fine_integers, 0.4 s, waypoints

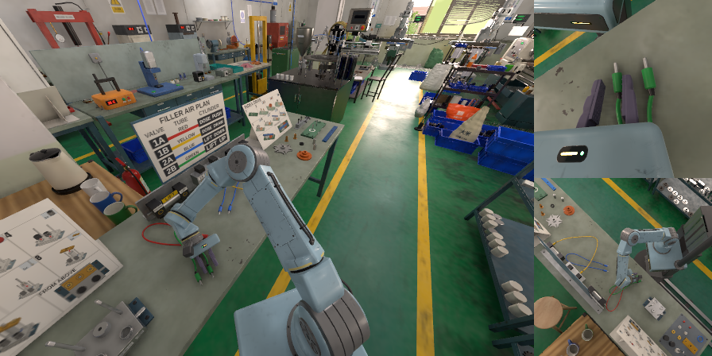R 320 277 18, -75 -26 -61, -33 94 -1, 26. Camera 20 159 643, 71 -23 -66, -31 -95 0
31993,27742,1785,3683,-22002,1890,2648

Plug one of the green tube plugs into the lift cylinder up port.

31966,27641,1186,3666,-22011,1899,48
